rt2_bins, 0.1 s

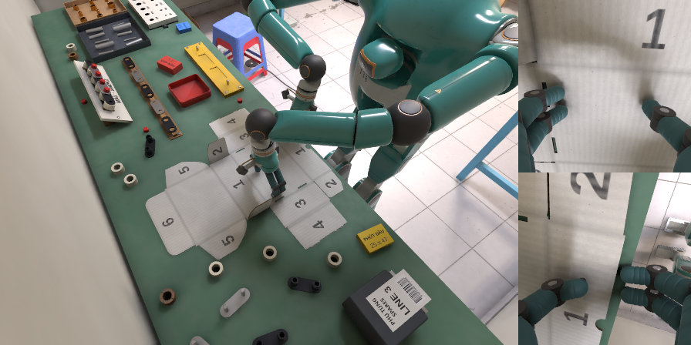R 375 -72 3, 20 6 -98, -96 -21 -21, 30, tips 0 -24 130, 12 22 129, -12 23 130. L 555 29 20, -8 1 -100, 0 -100 -1, 81, tips 0 49 146, 12 -49 146, -12 -48 147. Base. Camera 842 424 751, -32 -48 -82, -83 56 -1

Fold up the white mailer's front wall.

0 129 128 128 128 128 128 194 128 128 128 128 128 128 128 128 128 128 128 128 128 128 128 98 128 128 128 128 128 128 128 128 128 128 128 128
